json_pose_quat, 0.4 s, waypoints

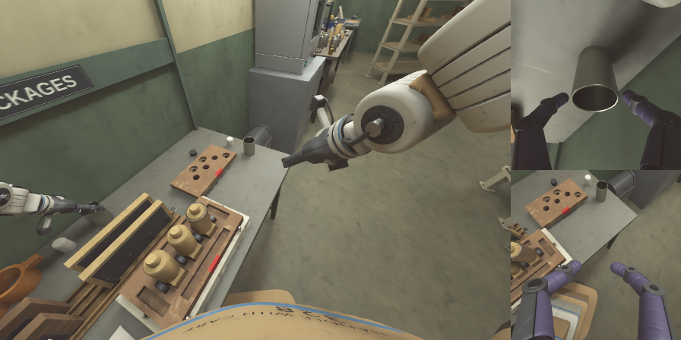R 376 -134 408, 56 14 -82, 26 -97 1, 40, tips 0 -28 146, 0 28 147. L 482 615 98, 42 -1 -91, 1 100 0, 74, tips 0 45 146, 0 -46 146. Base. Camera 96 -4 689, 67 -6 -74, -8 -100 0
{"right": {"position": [0.376, -0.134, 0.408], "rotation": [0.035, -0.945, -0.126, -0.301], "gripper": 0.040, "thumb": [0.000, -0.028, 0.146], "index": [0.000, 0.028, 0.147]}, "left": {"position": [0.482, 0.615, 0.098], "rotation": [0.216, 0.007, 0.976, -0.002], "gripper": 0.074, "thumb": [0.000, 0.045, 0.146], "index": [0.000, -0.046, 0.146]}, "base": [0.000, 0.000, 0.000]}

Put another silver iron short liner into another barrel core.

{"right": {"position": [0.376, -0.133, 0.429], "rotation": [0.034, -0.945, -0.125, -0.300], "index": [0.000, 0.028, 0.146]}, "left": {"position": [0.484, 0.616, 0.089], "rotation": [0.217, 0.006, 0.976, 0.001], "gripper": 0.062, "thumb": [0.000, 0.040, 0.146], "index": [0.000, -0.038, 0.147]}}
